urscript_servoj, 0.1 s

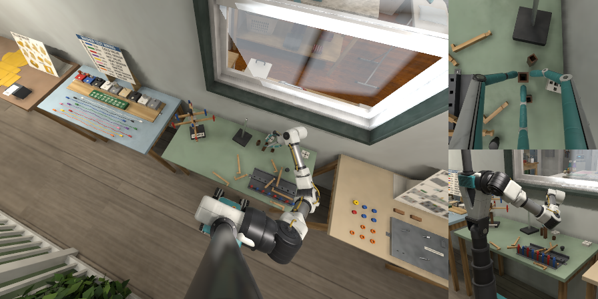R joints 43 29 -42 91 67 -90 71, 611 -100 116, 0 42 -91, 86 -46 -21, 33, tips 0 -21 200, 21 12 199, -20 12 199. Torso joints 422. Base. Camera 38 15 1179, 35 15 -92, 39 -92 0
servoj([0.7498, 0.5021, -0.7303, 1.5843, 1.1713, -1.5686, 1.2388])
rq_move(207)
set_thumb([0.000, -0.021, 0.200])
set_index([0.021, 0.012, 0.199])
set_middle([-0.020, 0.012, 0.199])
set_torso([0.422])
set_base([0.000, 0.000, 0.0000])

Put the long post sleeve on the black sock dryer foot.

rq_move(219)
set_thumb([0.000, -0.015, 0.200])
set_index([0.017, 0.010, 0.199])
set_middle([-0.016, 0.010, 0.199])
